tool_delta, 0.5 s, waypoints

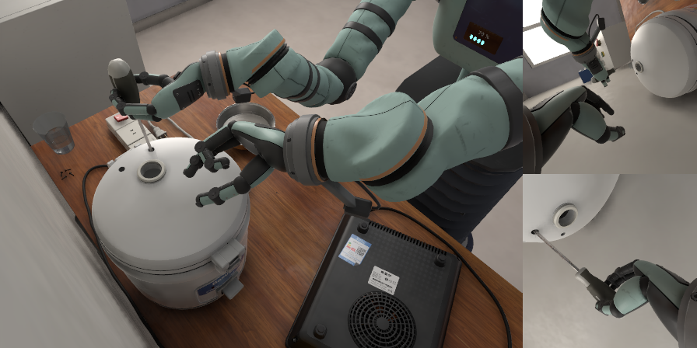R -187 386 434, -89 9 44, -43 9 -90, 23, tips 12 20 104, 19 57 105, 5 56 105. L -64 351 247, -81 47 -36, 41 0 -91, 15, tips 13 -20 104, 13 -59 105, 5 -37 62. Camera 778, 1 80 59, 100 -1 0

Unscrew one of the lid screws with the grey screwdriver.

R504491500457496500485t505516496i499492498m501493497 L500500501500500500499t500500500i500500500m500500500
